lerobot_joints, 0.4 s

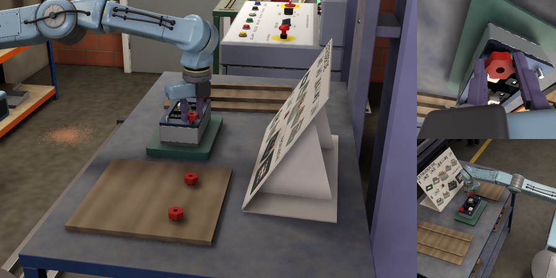R joints -10 74 -29 28 -1 97 20, 783 49 101, 0 1 -100, -80 -60 0, 29. Torso joints 575. Base. Camera 1025 -1158 615, -16 89 -43, 98 18 0
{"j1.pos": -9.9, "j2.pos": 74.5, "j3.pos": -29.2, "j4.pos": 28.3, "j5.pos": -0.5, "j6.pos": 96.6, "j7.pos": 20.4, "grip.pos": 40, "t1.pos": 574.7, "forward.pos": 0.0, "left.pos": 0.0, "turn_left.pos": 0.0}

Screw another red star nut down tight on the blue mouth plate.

{"j1.pos": -9.6, "j2.pos": 76.2, "j3.pos": -35.7, "j4.pos": 25.9, "j5.pos": 5.0, "j6.pos": 99.0, "j7.pos": 65.3, "grip.pos": 0, "t1.pos": 574.6, "forward.pos": 0.0, "left.pos": 0.1, "turn_left.pos": 0.0}
